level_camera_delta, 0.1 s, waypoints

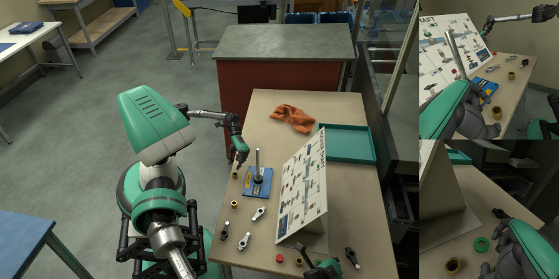R 258 1046 458, -15 93 35, 93 1 37, 29, tips 16 16 107, 16 77 107, 6 44 74, -10 40 66, -22 39 60. L -2 1009 948, -32 86 -40, -60 14 79, 26, tips 15 -18 124, 15 -75 125, 6 -43 74, -9 -40 66, -21 -39 60. Base. Camera 1922, -8 66 75, 99 12 0

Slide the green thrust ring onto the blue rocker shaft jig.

R500501501500500500501t501500499i500500500m500499500r499500500l500499501 L500500499500500500499t500499500i499500500m500500500r500500501l500500500 B500500500
